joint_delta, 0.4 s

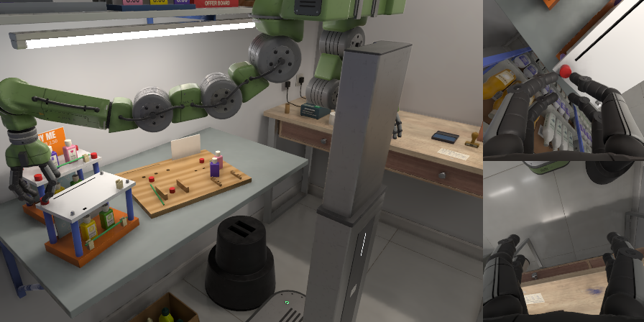R joints 100 -20 76 55 124 143 37, 9 -592 127, 0 0 -100, 97 -24 0, 126, tips 18 -74 147, 18 74 147, -18 74 147, -18 -74 147. L joints 52 56 13 35 131 132 135, 451 685 194, -2 0 -100, -56 -83 1, 16, tips 18 16 146, 18 -16 147, -18 -16 147, -18 16 147. Torso joints 843. Base. Camera -438 958 677, 57 -70 -44, -77 -64 2

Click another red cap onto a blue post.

R500502497500501498501500m500500500r500500500 L480408614539431599397518t500509500i500491500m500491500r500509500 B500500500
